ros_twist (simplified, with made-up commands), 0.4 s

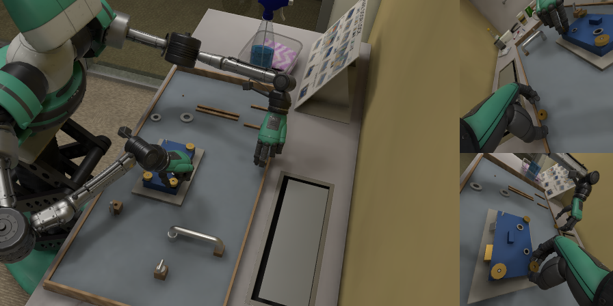R 465 -75 819, 1 1 -100, 52 85 1, 16, tips 15 27 125, 24 58 125, 5 58 126, -10 43 56, -22 42 51. L 669 122 801, -1 1 -100, -2 100 1, 55, tips 15 -12 124, 24 -81 125, 7 -82 125, -10 -40 66, -21 -39 60. Base. Camera 766 -883 1838, -13 68 -72, 96 27 8

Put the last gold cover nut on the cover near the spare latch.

right_twist: {linear: {x: 0.001, y: 0.000, z: 0.001}, angular: {x: -0.01, y: 0.00, z: -0.24}}
right_gripper: {position: 0.001}
right_thumb: {thumb_x: 0.000, thumb_y: 0.000, thumb_z: 0.000}
right_index: {index_x: 0.000, index_y: 0.000, index_z: 0.000}
right_middle: {middle_x: 0.000, middle_y: 0.000, middle_z: 0.000}
right_ring: {ring_x: 0.000, ring_y: 0.000, ring_z: 0.000}
right_little: {little_x: 0.000, little_y: 0.000, little_z: 0.000}
left_twist: {linear: {x: 0.000, y: 0.000, z: 0.000}, angular: {x: 0.00, y: 0.00, z: 0.00}}
left_gripper: {position: 0.055}
left_thumb: {thumb_x: 0.000, thumb_y: 0.000, thumb_z: 0.000}
left_index: {index_x: 0.000, index_y: 0.000, index_z: 0.000}
left_middle: {middle_x: 0.000, middle_y: 0.000, middle_z: 0.000}
left_ring: {ring_x: 0.000, ring_y: 0.000, ring_z: 0.000}
left_little: {little_x: 0.000, little_y: 0.000, little_z: 0.000}
cmd_vel: {linear: {x: 0.000, y: 0.000}, angular: {z: 0.000}}
